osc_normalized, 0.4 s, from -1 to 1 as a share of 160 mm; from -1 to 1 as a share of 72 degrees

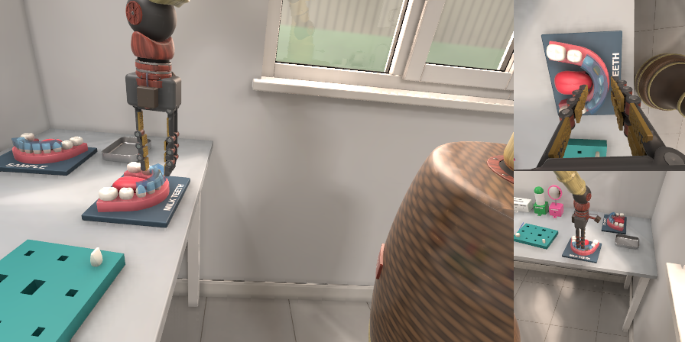R 669 -16 895, 2 0 -100, -91 -41 -2, 40. Camera 258 409 1153, 35 -84 -42, -90 -43 10

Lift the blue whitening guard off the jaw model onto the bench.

[-0.006, -0.005, -0.109, -0.001, 0.014, 0.000, 0.66]
